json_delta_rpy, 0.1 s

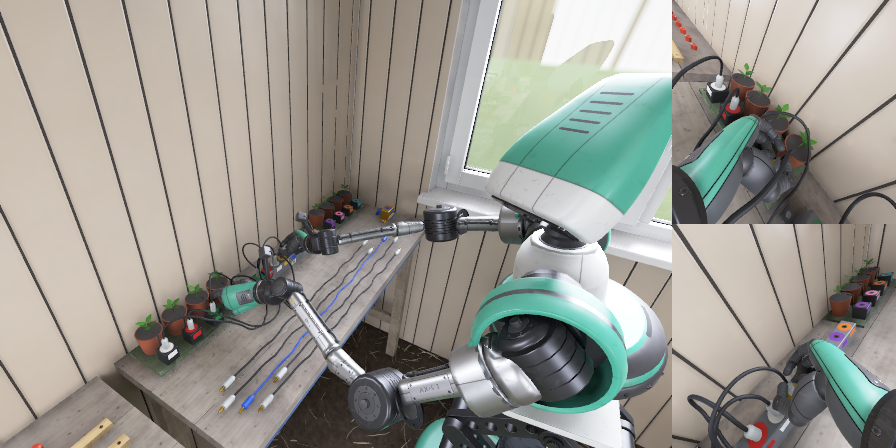R 783 -57 72, 70 40 -59, 48 -88 -4, 4, tips 18 34 106, 18 61 107, 7 45 71, -10 41 62, -21 40 58. L 783 159 73, 77 -45 -45, -46 -88 9, 5, tips 18 -33 106, 18 -61 107, 6 -44 72, -10 -41 62, -21 -39 57. Base. Camera 144 680 734, 44 -75 -50, -85 -52 3

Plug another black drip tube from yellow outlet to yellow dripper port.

{"right": {"position": {"x": -8.5, "y": -4.7, "z": 1.9}, "rotation": {"roll": -0.7, "pitch": 0.5, "yaw": 0.5}, "grip": 0.11, "ring": {"ring_x": 0.0, "ring_y": 0.0, "ring_z": 0.9}}, "left": {"position": {"x": -11.0, "y": 5.7, "z": 4.2}, "rotation": {"roll": 0.4, "pitch": 0.3, "yaw": -0.3}, "grip": 0.11, "thumb": {"thumb_x": -0.5, "thumb_y": 0.0, "thumb_z": -1.4}, "ring": {"ring_x": 0.0, "ring_y": -0.1, "ring_z": 1.1}}, "base": {"forward": 0.3, "left": 0.0, "turn_left": 0.0}}
